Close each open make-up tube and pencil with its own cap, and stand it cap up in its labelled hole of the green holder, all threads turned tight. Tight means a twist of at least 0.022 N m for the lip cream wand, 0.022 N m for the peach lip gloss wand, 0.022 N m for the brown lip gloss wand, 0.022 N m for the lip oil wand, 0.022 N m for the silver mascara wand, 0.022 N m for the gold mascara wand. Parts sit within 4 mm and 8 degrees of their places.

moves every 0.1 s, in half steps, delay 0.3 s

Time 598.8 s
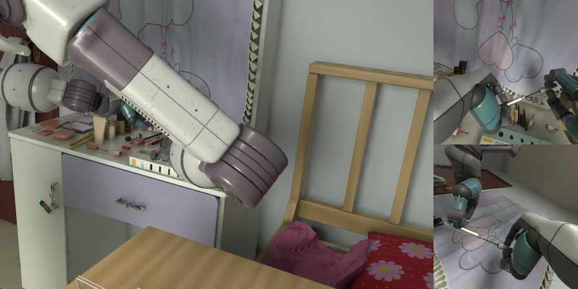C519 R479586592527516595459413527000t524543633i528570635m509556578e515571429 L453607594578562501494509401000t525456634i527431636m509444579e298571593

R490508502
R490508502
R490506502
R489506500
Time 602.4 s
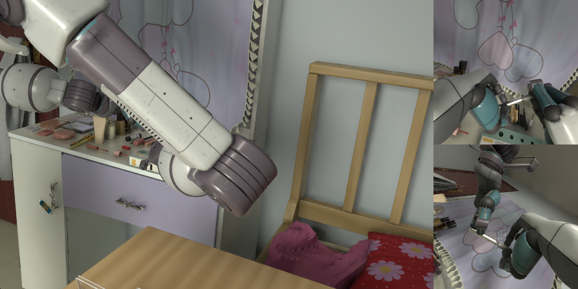C519 R470594592527515595453416527000t525544633i528570635m509556578e512576431 L453607593578562501494509401000t524456634i527431636m509444579e298571593

hold
R498500501 Lt500495498
R498498495500500504500
R497498493500500509500 Lt500494497
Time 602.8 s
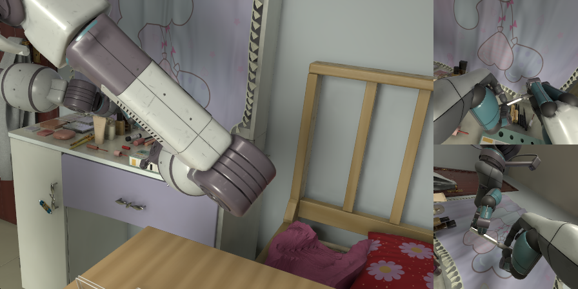C519 R470594594527515595453416527000t525544633i528570635m509556578e511577433 L453607594578562501494509401000t524457634i527431636m509444578e298571593

R498498496501500513500 Li501507495
R497498499502500510500
hold
hold
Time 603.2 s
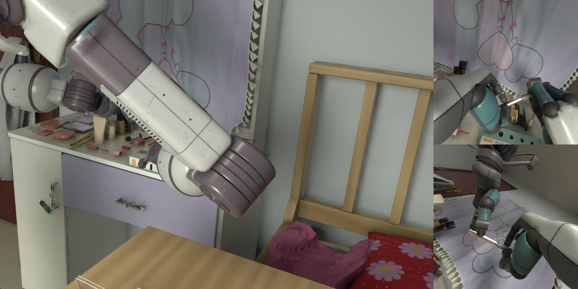C519 R470594593527517595456414527000t525544633i528570635m509556578e511577432 L453607593578562501494509401000t524457634i527431636m509444578e298571593

R500500500
R499502503
R499504503
R499504503
R498504501
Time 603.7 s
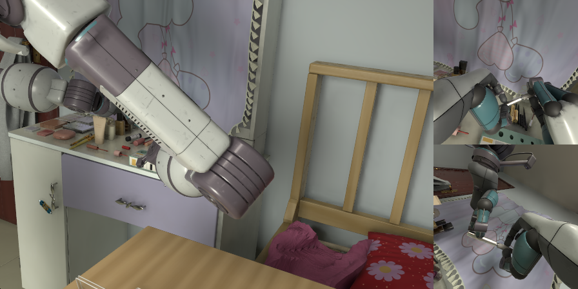C519 R470593593526517595459413526000t525544633i528570635m509556578e510578432 L453607594578562501494509401000t524457634i527431635m509444578e298571593

R496502500
R496502500
R496502502 Lt501493497
R496504502
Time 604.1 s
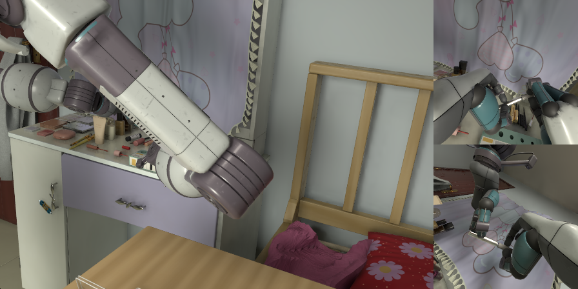C519 R469594593526517595459413526000t525544633i528570635m509556578e510578433 L453607594578562501494509401000t524457634i527431635m509444578e298571593

R500500500 L500500500i502508495
Lt501491497i502509495
hold
hold
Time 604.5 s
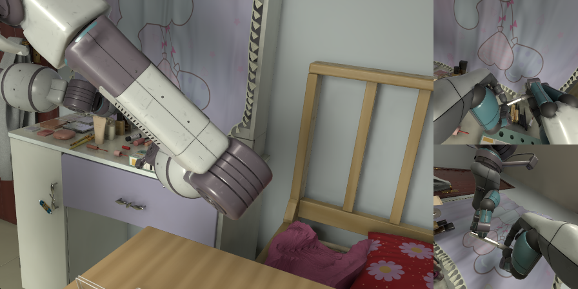C519 R469594594526516595459413526000t525544633i528570635m509556578e510579433 L453607594578562501494509401000t524457634i527431635m509444578e298571593

Lt501492496
hold
Rt502507497
Rt501503499i500497498
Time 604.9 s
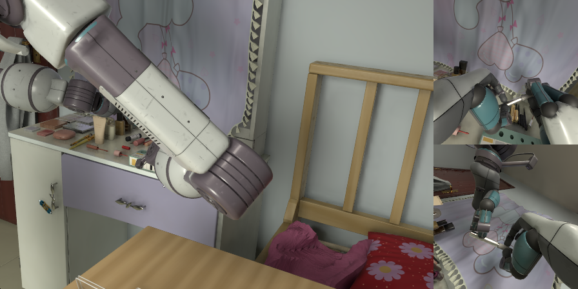C519 R469594593526517595459413526000t525544633i528570635m509556578e510578433 L453607594578562501494509401000t524456634i528430636m509444578e298571593

R500500500501500502500t500499500i500500501
Ri500501500
R500500500500500500500t500499500
Rt500499500i500501499
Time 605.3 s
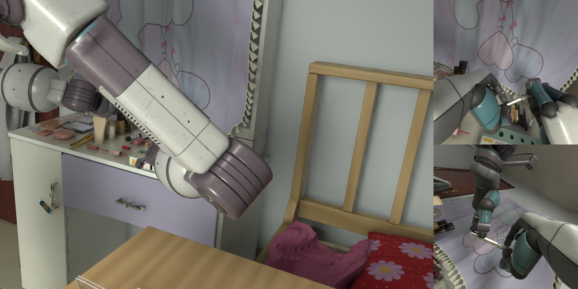C519 R469594593526517595459413526000t525544633i528570635m509556578e510578433 L453607594578562501494509401000t525456634i528430636m509444578e298571593

Rt500498500i500502500
Rt500494500i499506500m500500502
Rt500492500i498510500m500499507
R498500496t500494500m500498509
R497498488m500498509
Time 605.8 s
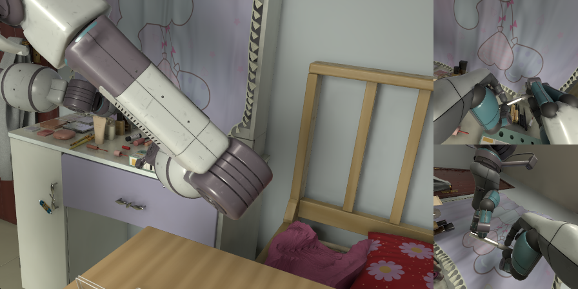C519 R469594593526517595460412526001t524542634i528571635m509556578e510578433 L453607594578562501494509401000t525456634i528430636m509444578e298571593

R496496480499500503500m500500507
R495492474500498504500m500501505
R499488474498492516500 L498498501500502500500
R505482478496486530500m500500502 L498496501500506500500
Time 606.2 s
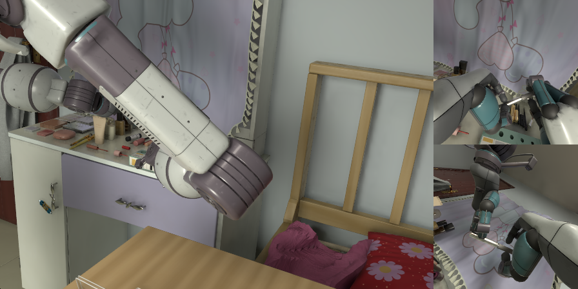C519 R469594593526517595460412526012t524534633i526581635m509554586e510578432 L453607594578562501494509401000t525456634i528430636m509444578e298571593

R510474483492480547500 L499488503499512503500
R514470483488478558500 L499480503497520503500
R515466485483478565500 L500472504495526504500t501491496i502510494
R514466487478478564500 L499470503495530504500t501490495i502511493
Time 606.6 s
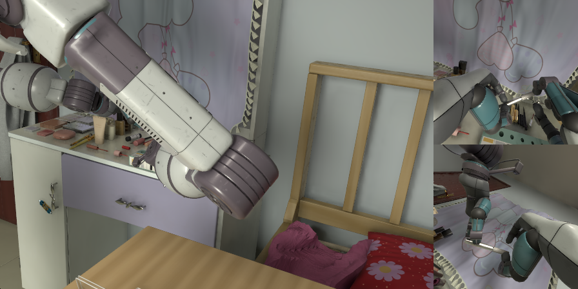C519 R468592588519521596468409526013t524534633i526582635m509554592e512575428 L453607594578562500492509401000t525456634i528430636m509444578e297570593

R512468488474478564500 L501466502495530504500i502512493e483430536
R513472490471480563500 L500466504493530505500
R512470492466482561500e526446484 L502466504493532505500
R511472495462484558500e528442490 L500468504493532503500
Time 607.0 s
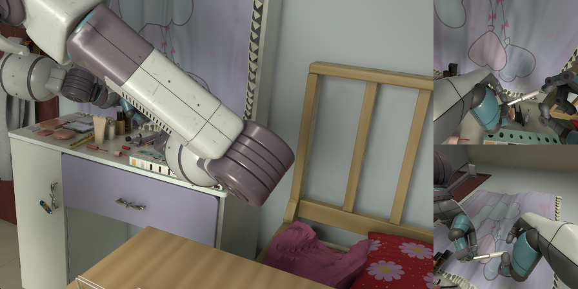C519 R470587585496532595499405532013t524534633i526582635m509554593e517566423 L453603594576564489479507402000t525456634i528430636m509444578e294562597

R507474497462486552500e531436497 L500468504495530502500
R504480498461488546500 L500474504495524502500
R504478500463490540500 L502476504496520500500
R507484501467492534500 L501486502496516500500
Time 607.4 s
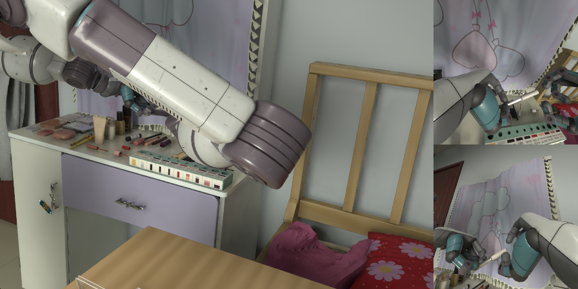C519 R471581583464545582535425557013t524534633i526582635m509554593e523555420 L453596593569565469457502410000t525456634i528431636m509444578e291547604

R505486502471494528500 L499490503498510501500
R505488502473494523500e528428523 L498492501498506501500
R503488501476494519500e523434523 L500494500500504500500
R503492501479496516500e518442521
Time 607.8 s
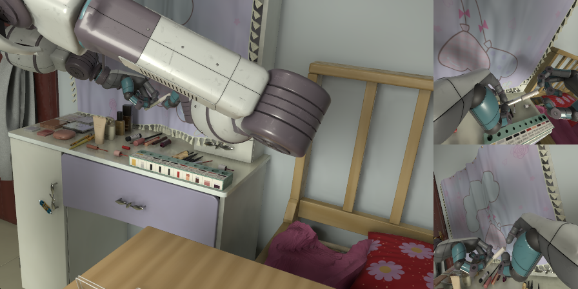C519 R471577582444550566548454575013t524534633i526582635m509554593e529542422 L453591593563564457444499417000t525456634i528431636m509444578e291537608

R503494501484498509500e514452516
hold
hold
hold
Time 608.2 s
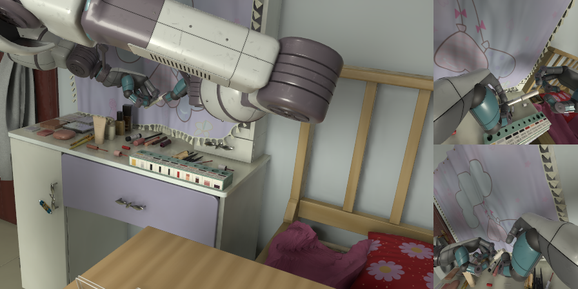C519 R471575582434551555550475583013t524534633i526582635m509554593e533530426 L453590593562564455442499419000t525456634i528431636m509444578e291534609

hold
hold
R495502504499500498500
R488506508
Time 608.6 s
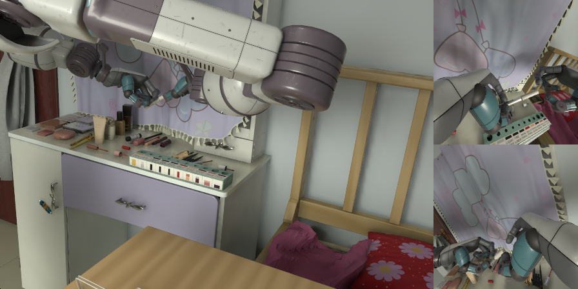C519 R471575582433552553550478584013t524534633i526582635m509554593e534527428 L453590593562564455442499419000t525456634i528431636m509444578e292534609

R479514512498502496500
R475520513
R478516514
R485512511
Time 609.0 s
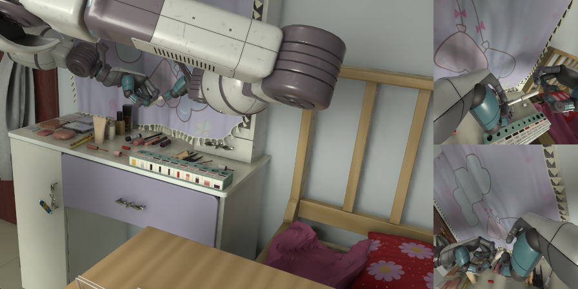C519 R470576583434553553550478584013t524534633i526582635m509554593e534527429 L453590593562564455442499419000t525456634i528431636m509444578e292534609

hold
R498502501
hold
hold
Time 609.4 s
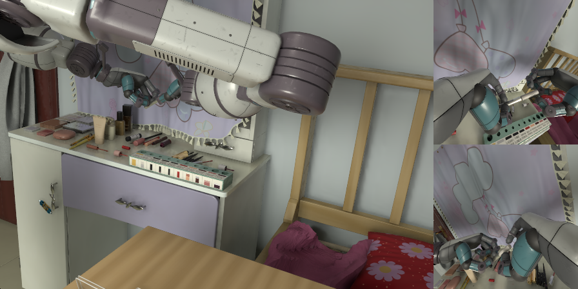C519 R466579585435554553550478584013t524534633i526582635m509554593e534530433 L453590593562564455442499419000t525456634i528431636m509444578e292534609

hold
Rt500504500i500496500
R500500500501498497500t500505500i500495500
Ri500495500
R500500500498500501500i501495500
Rt500501500i501495500
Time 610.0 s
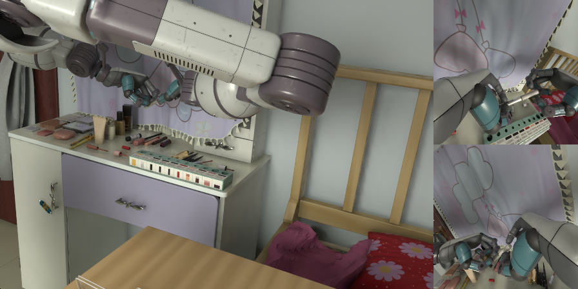C519 R466579585435554553550478584012t524535633i526581635m509554593e534530433 L453590593562564455442499419000t525456634i528431636m509444578e292534609

Rt500501500i501495500
Rt500503500i500495500
Rt500504500i500495500
Rt500505500i499500500
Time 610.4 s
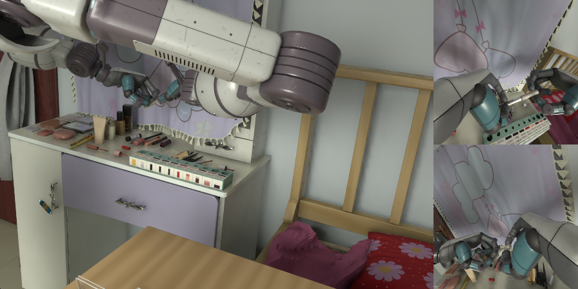C519 R466579585435554553550478584004t524539634i527574635m509554593e534529434 L453590593562564455442499419000t525456634i528431636m509444578e292534609

R500500500501502502500t500501499i500498499
R498500501492508506500t500504497i501495497m500500497
R498500501480516513500t501507496i502491495m500499496
R498498501469526523500t501508496i502491495
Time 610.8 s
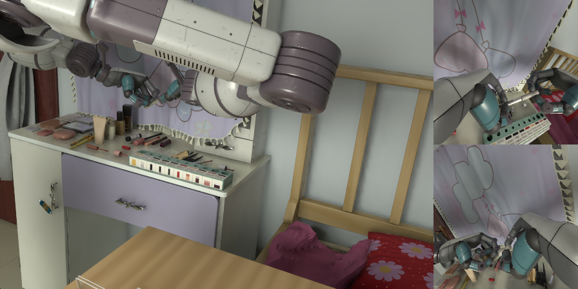C519 R466579585435554553550478584000t524542634i527571636m509554593e534529434 L453590593562564455442499419000t525456634i528431636m509444578e291534609

R497502499457534530500t502509497i502491496m500500496e513442538
R497500497446544537500m500500496
R497498499437550541500m500500496e511436563
R497502497432552543500m500500496
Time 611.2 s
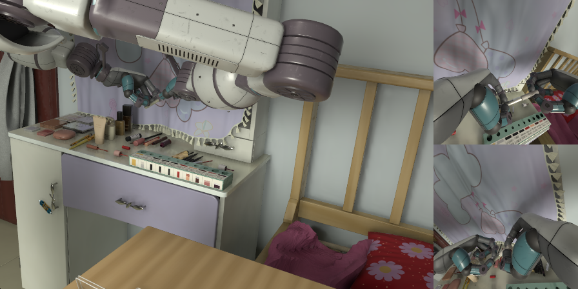C519 R466579585435555553562498578000t524542633i528570635m509553589e536525436 L453590593562564455442499419000t525456634i528431636m509444578e292534609

R497498499431552546500e501444581
R496498500429554547500m500500496
R496496500429554547500
R496494500427554548500m500501497e492470580
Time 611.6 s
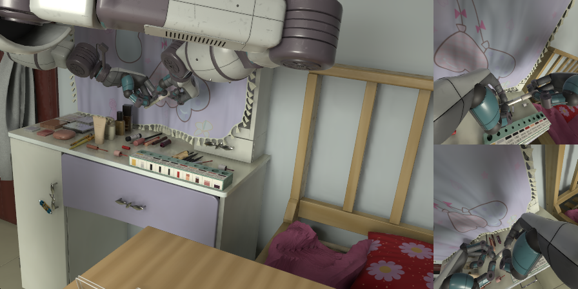C519 R466580585437557552577540550000t524543633i528569635m509554584e537514447 L452590593562564455442499419000t525456634i528431636m509444578e291534609

R496496502427554548500
R498494505430554549500
R498494505432552548500m500501499e486498563
R498496505442544541500
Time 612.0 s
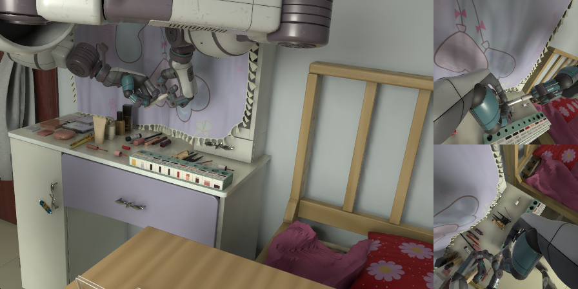C519 R465580583436560548565575493000t524543633i528569635m509554580e537507461 L452590593562564455442499419000t525457634i528431636m509444578e291534609

R500496504453534532500 L500500500
R499500503467526524500
R502498504475520518500
R501500502485512511500
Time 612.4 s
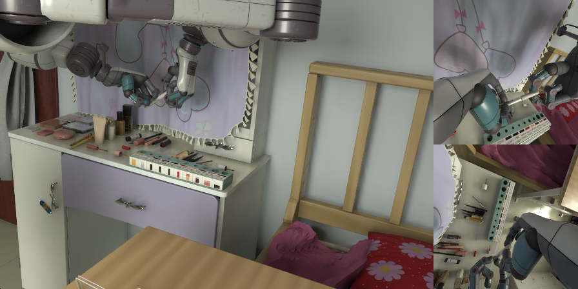C519 R464578584433561544525573436000t524542633i528569635m509555579e534506473 L453590594562564455442499419000t525456634i528431636m509444578e291534609

R501500502492506506500
hold
hold
Rt502507497i501493496
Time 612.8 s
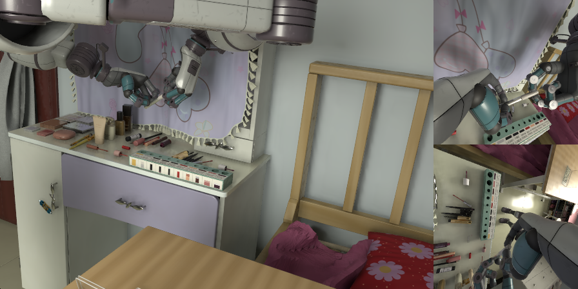C519 R464578584432560542509564424000t524542633i528569635m509556579e533508477 L452590593562564455442499419000t525456634i528431636m509444578e291534609

R500500500499500503500t501503499i500497499
Rt500499500i500501500
R501500502500500500500
Rt500499500i500501500
R500500500504498498500t500499500i500501500
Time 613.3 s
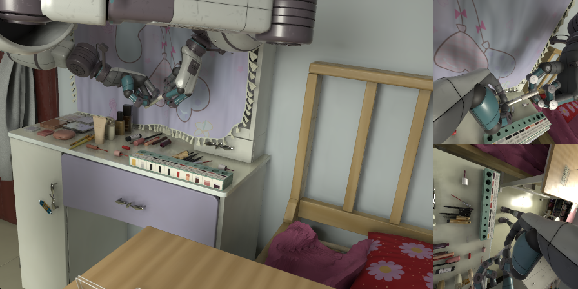C519 R464578584432560542508563422000t524542633i528570635m509556579e533508477 L452590593562564455442499419000t525456634i528431636m509444578e291534609

R499502498510492493500t500497500i500503500
R499502498520484487500t500493499i499508499m500499503e504486489
R499500498531474477500t500494500i498509500m500500507
R502500499543466468500t500497500i498506500m500500507
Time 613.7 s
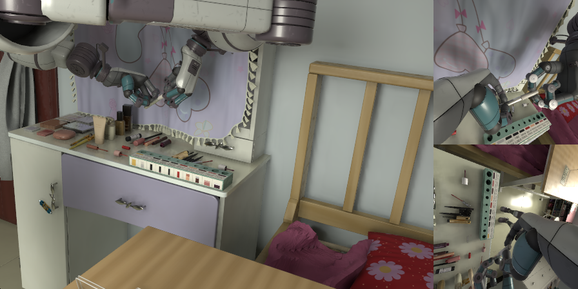C519 R464578584432560542508563423002t524541634i528571636m509556579e533508477 L452590594562564455442499419000t525456634i528431636m509444578e291534609

R501502497555458460500t500501500i499502500m500500508
R501502497564450456500m500500507 Lt502489495
R501502497568446452500m500499506e512500438
R503502497570446451500
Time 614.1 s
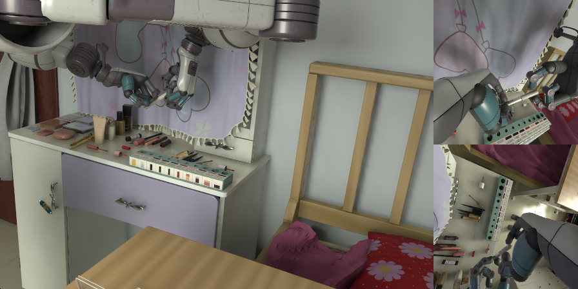C519 R464579584433561543529574440012t524535633i526580635m509555585e534506474 L452590594562564455442499419000t525456634i528431636m509444578e291534609

R504502498570446451500
R504506498570446451500e508530424
R503502501571446453500
R502502499569446454500
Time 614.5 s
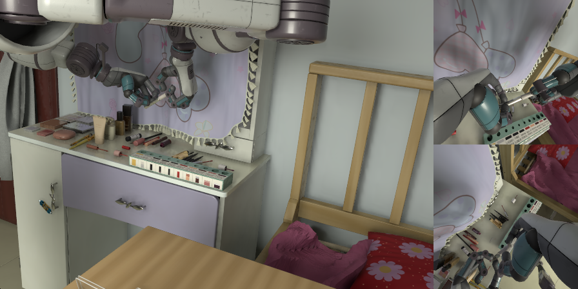C519 R465579584436561547566575493010t524536633i526580635m509554592e536506463 L453590593562564455442499419000t525456634i528431636m509444578e291534609

R502502499568448457500e497550425
R504502500566450457500
R503502501560456462500
R502504499550462469500
